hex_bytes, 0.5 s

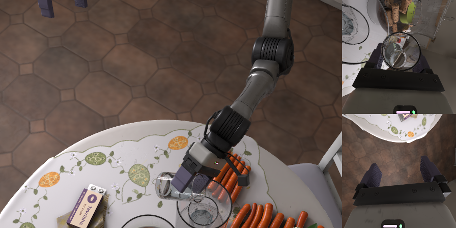R -249 928 880, 7 85 -52, -66 -35 -67, 94. L 56 1098 479, -55 56 -62, -54 -80 -25, 66. Camera 1344, 1 85 52, 100 -2 0

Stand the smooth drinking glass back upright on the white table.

8008008008008008000007988777968097EFC3F67E
